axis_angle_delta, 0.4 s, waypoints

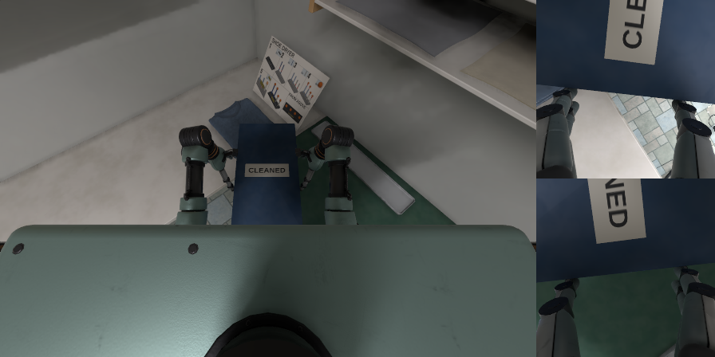R 442 -139 156, 0 29 -96, 100 -7 -2, 126, tips 0 -74 146, 12 74 147, -12 74 147. L 441 148 154, 0 -29 -96, -100 -7 2, 126, tips 0 75 146, 12 -74 147, -12 -74 146. Base. Head 0 66. Camera 113 0 819, 41 0 -91, 0 -100 0

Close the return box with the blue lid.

right position: 0.0 0.4 0.0; rotation: 0.66 0.01 -0.75 0.7; gripper: 11.6; thumb: 0.0 0.4 0.2; index: 0.0 -0.4 0.1; middle: 0.0 0.0 0.0
left position: 0.0 -0.4 0.0; rotation: -0.63 -0.02 0.78 0.8; thumb: 0.0 -0.2 0.1; index: 0.0 0.2 0.0; middle: 0.0 0.1 0.0
base: -1.0 -0.8 -2.4
